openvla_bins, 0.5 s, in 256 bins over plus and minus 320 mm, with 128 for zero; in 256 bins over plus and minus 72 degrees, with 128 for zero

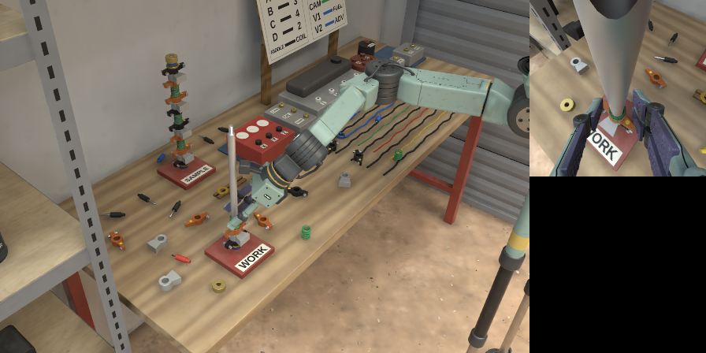R -71 91 1261, -65 60 47, 2 -61 80, 42. Base. Camera 1674, 0 -79 -61

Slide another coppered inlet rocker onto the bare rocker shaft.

138 121 124 128 127 127 90 128 128 128
